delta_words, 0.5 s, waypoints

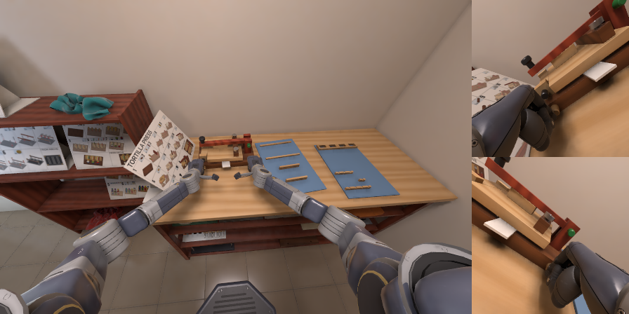R 78 676 584, -4 91 41, -8 -41 91, 0, tips 21 44 80, 17 51 125, 6 44 75, -10 40 66, -22 38 59. L -186 674 558, -3 92 40, 8 40 -91, 0, tips 21 -44 80, 17 -48 124, 6 -44 74, -10 -40 66, -22 -39 59. Base. Camera 702, 0 71 70, 100 0 0

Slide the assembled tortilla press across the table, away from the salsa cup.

R left 3 up 2 away 60 tipaway 1t500499500i496524503m500500499r500499500l500500500 L left 9 up 1 away 59 tipaway 1t501500501i495474504m500500500r500500500l500500500 B500500500
